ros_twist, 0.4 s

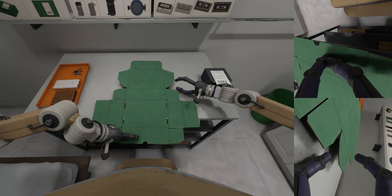R 530 -174 837, 52 81 -28, 8 28 96, 43, tips 0 -30 146, 0 30 147. L 261 81 770, 15 -52 -84, 7 85 -52, 0, tips 0 -25 137, 0 -32 156. Base. Head 0 54. Camera 98 -1 1311, 58 0 -81, 0 -100 0

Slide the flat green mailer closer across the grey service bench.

right_twist: {linear: {x: 0.000, y: 0.000, z: 0.000}, angular: {x: 0.00, y: 0.00, z: 0.00}}
right_gripper: {position: 0.043}
right_thumb: {thumb_x: 0.000, thumb_y: 0.000, thumb_z: 0.000}
right_index: {index_x: 0.000, index_y: 0.000, index_z: 0.000}
left_twist: {linear: {x: -0.001, y: 0.000, z: -0.012}, angular: {x: 0.00, y: 0.00, z: 0.00}}
left_gripper: {position: 0.000}
left_thumb: {thumb_x: 0.000, thumb_y: -0.003, thumb_z: -0.002}
left_index: {index_x: 0.000, index_y: 0.000, index_z: 0.001}
cmd_vel: {linear: {x: 0.000, y: 0.000}, angular: {z: 0.000}}
head: {pan: 0.00, tilt: 0.00}
